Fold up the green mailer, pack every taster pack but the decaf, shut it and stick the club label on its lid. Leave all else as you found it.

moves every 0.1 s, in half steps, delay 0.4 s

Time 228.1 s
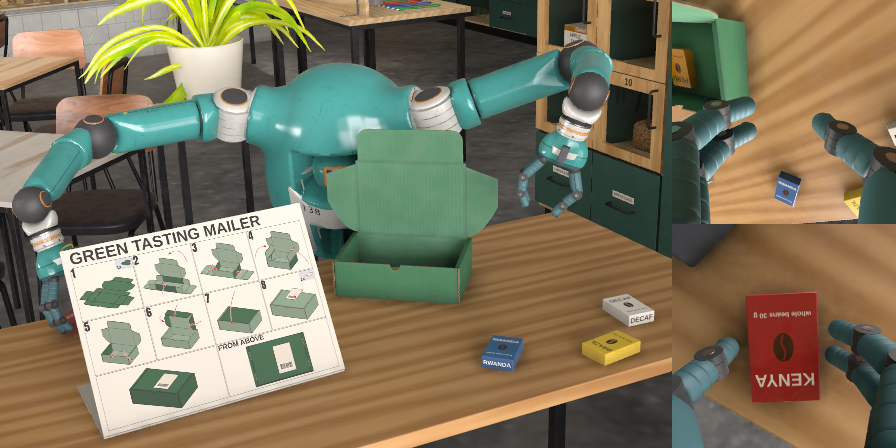C519 R363698693533592479445500417068t500455645i512541647m488540646e360630777 L589657708467594509591534475044t500531646i512470647m488470647e621603777

Rt500505500i500495500m500495500
Rt500505500i500495500m500495500
Rt500499500i500495500m500501500
Rt500503499i500497499m500498499
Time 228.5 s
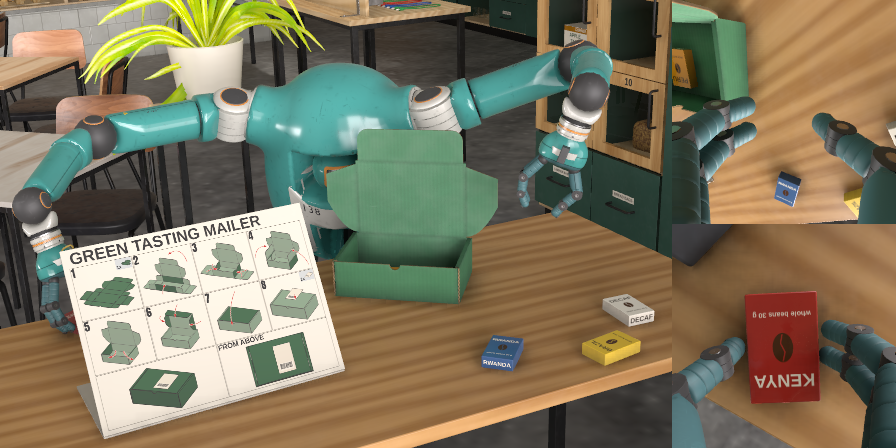C519 R363698693532592479445500417057t500461646i512536647m488534647e360630777 L589657708467594509591534475044t500531646i512470647m488470647e621603777

Rt500510498i500494498m500493498
Rt500517497i500490498m500488498
Rt500517497i500489498 Lt500504500i500496500m500496500
R500498500i500488498m500488498 Lt500512500i500488500m500488500
Rm500487498 Lt500520500i500480500m500480500
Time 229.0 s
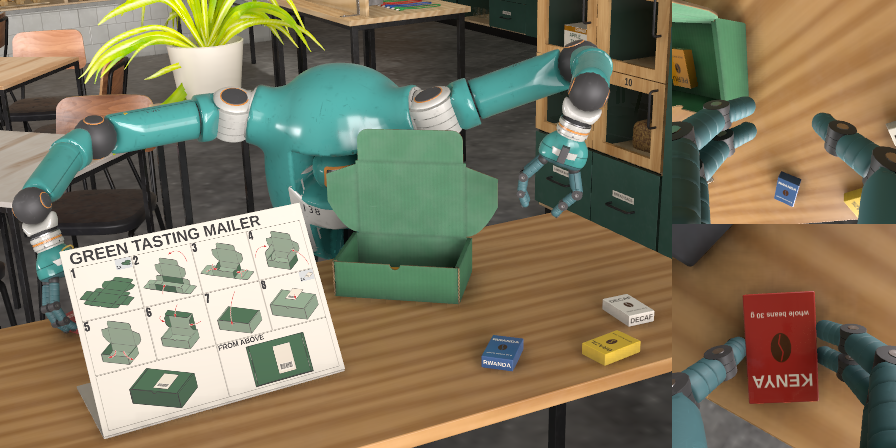C519 R363698693532592479445500417051t500463645i512532647m488532646e360630777 L589657708467594509591534475044t500531646i512470647m488470647e621603777

R500498500i500487497
Li500490500
hold
R500492500
